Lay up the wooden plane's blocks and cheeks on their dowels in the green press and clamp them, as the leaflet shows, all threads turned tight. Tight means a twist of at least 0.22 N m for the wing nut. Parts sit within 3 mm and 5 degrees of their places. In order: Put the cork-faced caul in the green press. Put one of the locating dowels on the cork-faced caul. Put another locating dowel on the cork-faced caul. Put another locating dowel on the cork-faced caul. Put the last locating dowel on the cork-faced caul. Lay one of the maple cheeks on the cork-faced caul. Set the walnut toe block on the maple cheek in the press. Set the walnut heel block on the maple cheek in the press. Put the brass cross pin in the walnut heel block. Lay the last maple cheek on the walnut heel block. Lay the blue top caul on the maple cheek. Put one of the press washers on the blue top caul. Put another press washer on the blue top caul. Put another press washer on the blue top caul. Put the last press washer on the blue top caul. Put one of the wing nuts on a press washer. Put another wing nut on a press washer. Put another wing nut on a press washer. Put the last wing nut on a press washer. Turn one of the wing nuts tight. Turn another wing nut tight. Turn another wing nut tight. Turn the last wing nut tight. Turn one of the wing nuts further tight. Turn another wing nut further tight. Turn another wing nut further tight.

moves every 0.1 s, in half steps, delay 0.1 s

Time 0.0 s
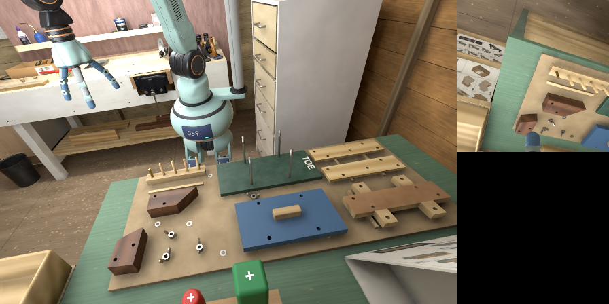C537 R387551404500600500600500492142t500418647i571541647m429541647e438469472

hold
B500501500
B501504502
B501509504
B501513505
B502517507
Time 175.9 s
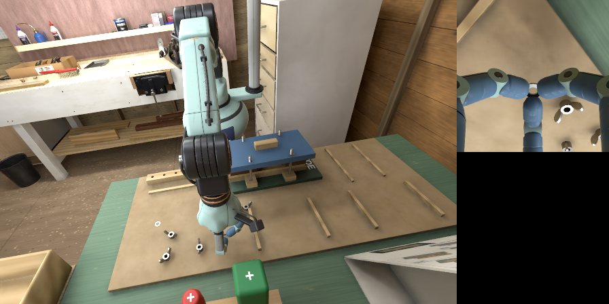C537 R482614319500600499410500457010t500487632i511507632m489507632e476516397

R535446581
R537446583
R535446581
R535444581
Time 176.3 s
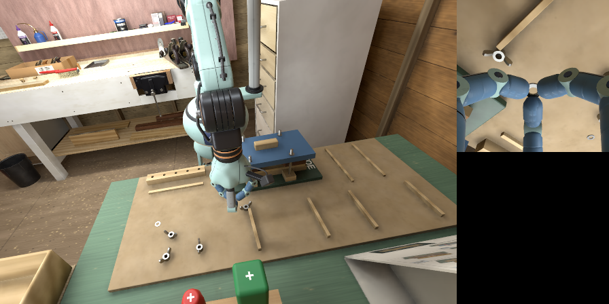C537 R489603337500600499410499457010t500487632i511507632m489507632e479498410

R537444583
R537448580
R535454577
R529468566
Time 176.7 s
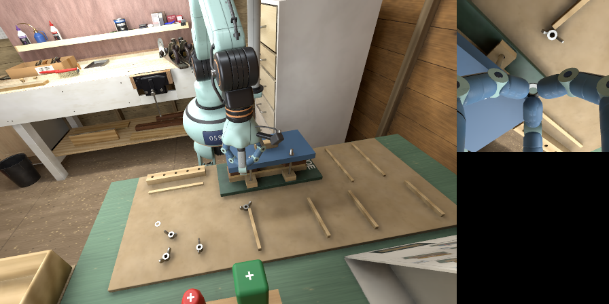C537 R498590357500600499410499457010t500487632i511507632m489507632e481482429

R521494547
R512516526
R505518509
hold
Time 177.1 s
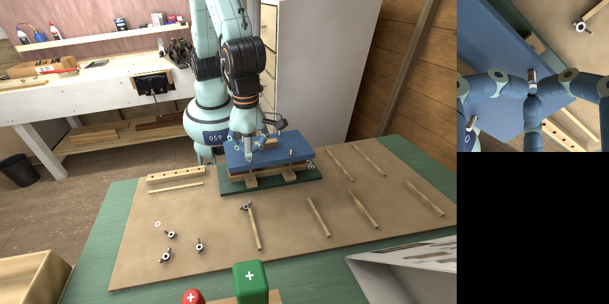C537 R501591364500600500410500457010t500487632i511507632m489507632e481479433

hold
hold
R503502498
R505506496
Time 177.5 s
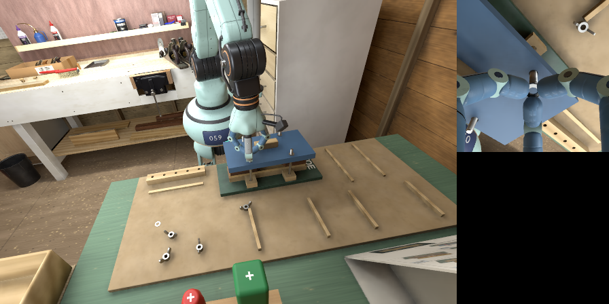C537 R501591363500600500410500457010t500487632i511507632m489507632e481480432

R503508498
R500510500
R498512501
R500514500
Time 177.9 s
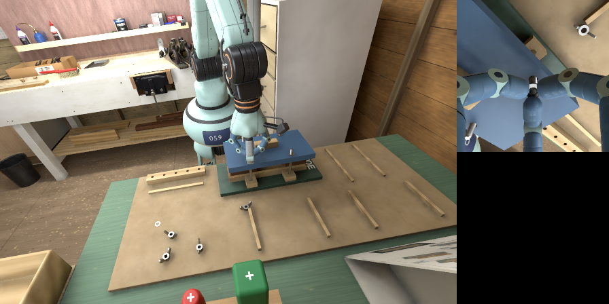C537 R501593363500600500410500457009t500487632i511506632m489506632e482480432

R500520500
R500524500i495497497m502499502
R502520499
Rt500502500i497498500m503498500
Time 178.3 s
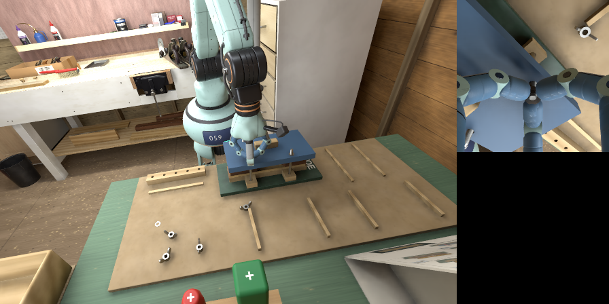C537 R502595363500600500410500457007t500489630i510504630m489507632e482481430

Ri498501501m505497497
hold
Rt500500502i496502499
R498504501
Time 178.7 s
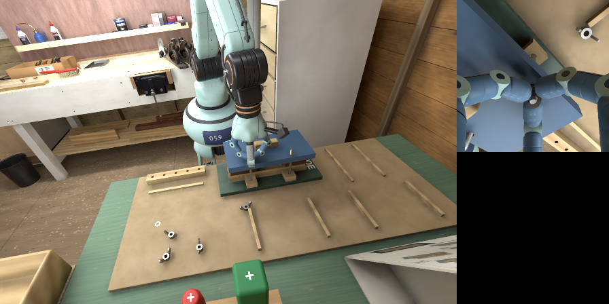C537 R501596363500600500410500457005t500490631i509505631m490506631e482481430

R500496500t500501500i498499499m502499499
Rt500501499i500499500m501500500
Rt500499498i502500500m499501500
Rt500497499i504501500m497502500
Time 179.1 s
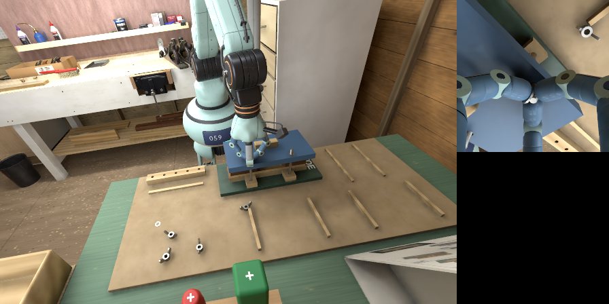C537 R501596363500600500410500457006t500489631i509506631m490506632e482481430

Rt500495500i506502500m495503500
Rt500492501i507504501m493504500
Rt500493501i506504501m494503501
Rt500495501i504503501
